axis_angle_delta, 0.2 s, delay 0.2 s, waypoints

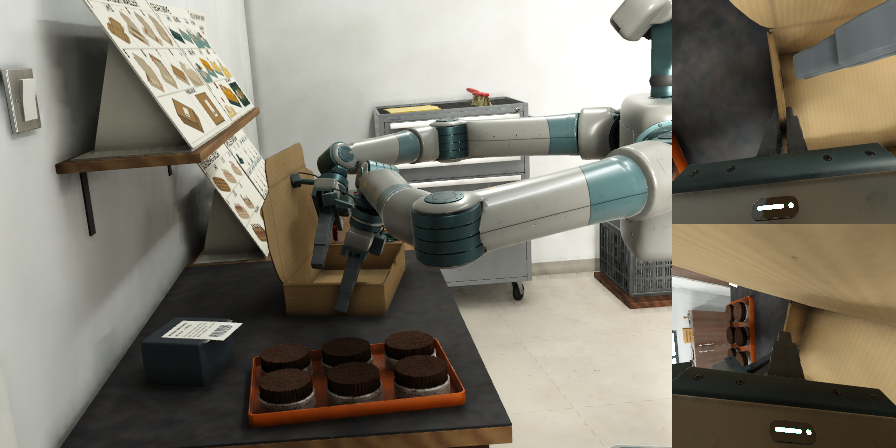R 732 134 101, 4 74 -67, 6 -67 -74, 0. L 679 171 25, 34 1 -94, 1 -100 0, 9. Base. Camera 332 1547 519, 24 -94 -23, -97 -23 -8

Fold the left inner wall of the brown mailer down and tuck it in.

right position: 0.6 3.1 -0.7; rotation: 0.85 0.46 -0.27 4.8
left position: 0.0 0.0 0.0; rotation: 0.67 0.65 -0.35 0.5; gripper: 0.5
base: 0.0 0.0 0.0
